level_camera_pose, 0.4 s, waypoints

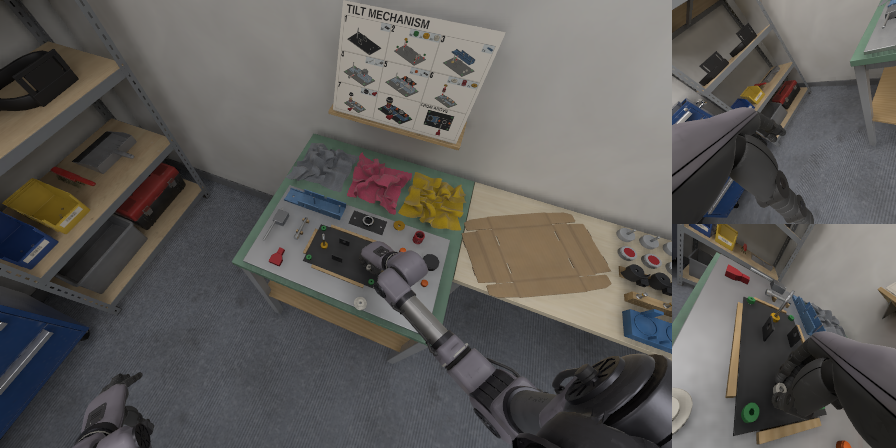R 106 872 344, -1 100 2, -58 -2 81, 12, tips 14 33 125, 22 59 126, 5 60 126, -12 43 56, -28 40 51. L -447 779 -23, 0 100 0, 58 0 -81, 96, tips 15 12 123, 26 -105 124, 5 -106 125, -16 -106 122, -40 -102 103. Base. Head -36 60. Camera 1668, 0 87 50, 100 0 0
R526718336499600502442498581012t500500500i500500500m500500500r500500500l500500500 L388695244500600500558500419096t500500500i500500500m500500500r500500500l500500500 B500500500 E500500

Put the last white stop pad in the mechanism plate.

R526718336499600502442498581016t500497500i500503500m500503500
